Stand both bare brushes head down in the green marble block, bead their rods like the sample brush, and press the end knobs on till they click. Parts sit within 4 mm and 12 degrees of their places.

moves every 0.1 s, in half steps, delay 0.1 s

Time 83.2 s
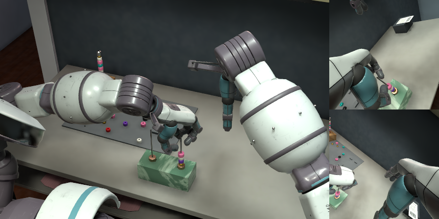C537 R539690501500600499527501596119t521486652i530630654m506630655e580699393 L507729513502600501417502444008t524462633i526421635m509446592e382711540

L492458575
L489494595
L489520604
L487534605e460516502
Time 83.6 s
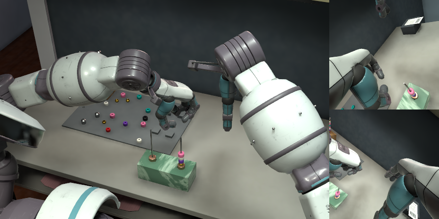C537 R539690501500600499527501596119t521486652i530630654m506630655e580699393 L505725531501600501417501444008t524462633i526421635m509446592e376710542

L482538605e460514502
L477536602e461514501
L473540602
L468536602
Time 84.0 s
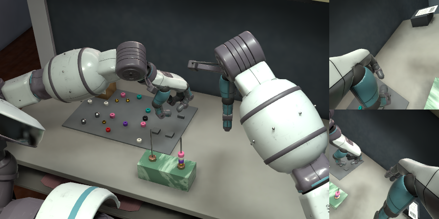C537 R539690501500600499527501596119t521486652i530630654m506630655e580699393 L501733553501600500417501444008t524462633i526421635m509446592e368713542

L462538598
L457538596
L452536593e456510499
L447536593
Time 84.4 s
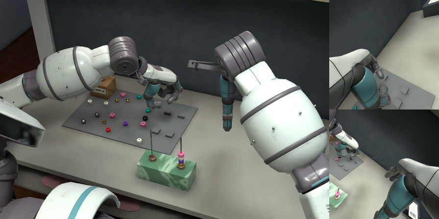C537 R539691501500600499527501596119t521486652i530630654m506630655e580699393 L493740573501600500417501444008t524462633i526421635m509446592e360717542

L446540589
L447552582
L453560575
L465562558
